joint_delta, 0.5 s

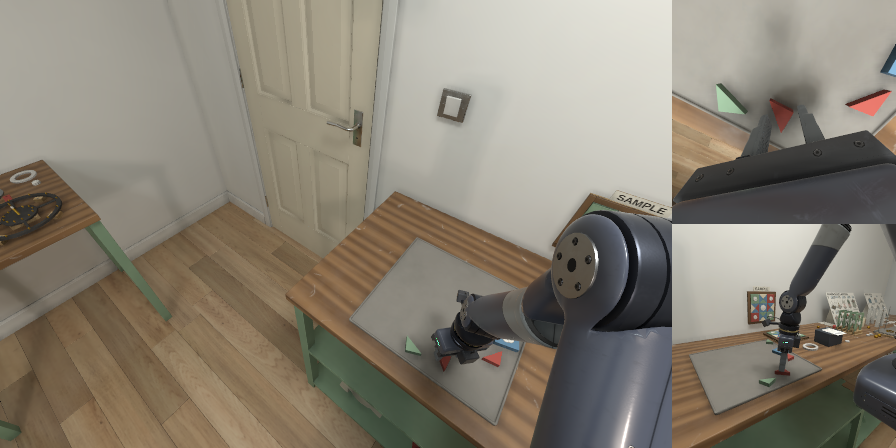R joints -28 46 105 6 24 -26, 410 194 40, 7 8 -99, 75 -66 0, 40. Torso joints 541. Base. Camera 4 207 771, 55 46 -70, 65 -76 0

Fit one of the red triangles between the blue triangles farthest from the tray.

R500520499503479492483 B500500500
